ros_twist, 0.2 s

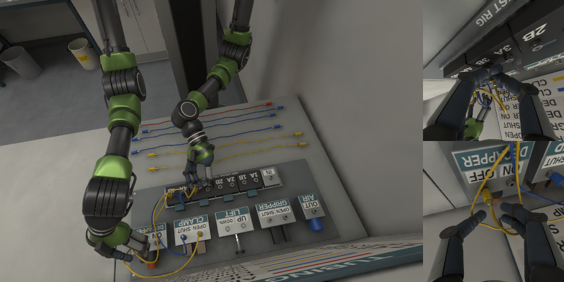R 785 -253 106, 45 20 -87, -3 98 21, 25, tips 0 -21 146, 12 20 147, -12 20 147. L 619 -65 71, 67 -24 -70, 57 77 28, 0, tips 0 5 142, 12 7 142, -12 -11 146. Base. Camera 813 -20 707, -48 4 -87, 17 98 -5

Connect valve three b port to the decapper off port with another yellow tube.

right_twist: {linear: {x: -0.059, y: -0.015, z: 0.002}, angular: {x: -0.83, y: -0.27, z: 1.05}}
right_gripper: {position: 0.023}
right_thumb: {thumb_x: 0.000, thumb_y: 0.009, thumb_z: -0.001}
right_index: {index_x: 0.000, index_y: -0.007, index_z: -0.001}
right_middle: {middle_x: 0.000, middle_y: -0.006, middle_z: 0.002}
left_twist: {linear: {x: 0.000, y: 0.000, z: 0.000}, angular: {x: 0.00, y: 0.00, z: 0.00}}
left_gripper: {position: 0.000}
left_thumb: {thumb_x: 0.000, thumb_y: 0.000, thumb_z: 0.000}
left_index: {index_x: 0.000, index_y: 0.000, index_z: 0.000}
left_middle: {middle_x: 0.000, middle_y: 0.000, middle_z: 0.000}
cmd_vel: {linear: {x: 0.000, y: 0.000}, angular: {z: 0.00}}
